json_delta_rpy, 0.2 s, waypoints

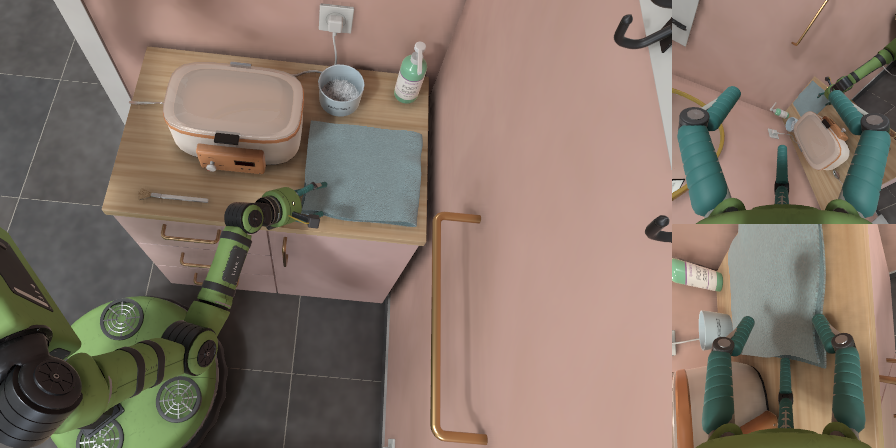R 677 -89 269, 82 -4 -57, -33 -85 -41, 74. L 361 220 821, 58 -77 -28, -80 -47 -38, 102. Camera 318 -477 1396, 29 25 -92, 76 -65 7

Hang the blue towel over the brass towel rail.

{"right": {"position": {"x": -4.1, "y": -0.2, "z": -2.1}, "grip": 0.66}, "left": {"position": {"x": 0.1, "y": 0.0, "z": -0.1}}}
